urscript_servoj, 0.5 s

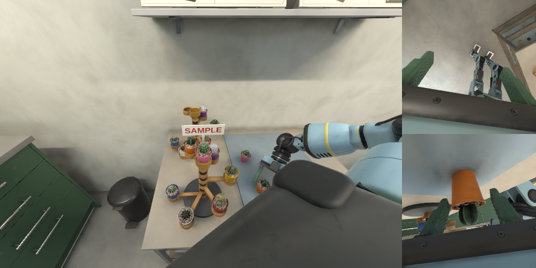R joints 15 94 -38 100 -43 65 55, 259 -430 54, -19 69 -70, -96 -26 0, 67. L joints 25 125 14 115 130 -91 43, 334 396 420, 0 0 -100, 26 -97 0, 110. Torso joints 464. Base. Head -32 40. Camera 148 -45 592, 65 -41 -64, -53 -85 0
servoj([0.2691, 1.6334, -0.6561, 1.7458, -0.7463, 1.1404, 0.9686]) # right
rq_move(100) # right
servoj([0.4340, 2.1856, 0.2387, 2.0063, 2.2691, -1.5882, 0.7495]) # left
rq_move(0) # left
set_torso([0.464])
set_base([0.000, 0.000, 0.0000])
set_head([-0.5594, 0.6975])

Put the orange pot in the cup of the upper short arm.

servoj([0.2677, 1.6331, -0.6582, 1.7433, -0.7437, 1.1329, 0.9683]) # right
rq_move(168) # right
set_base([0.000, 0.000, 0.0002])
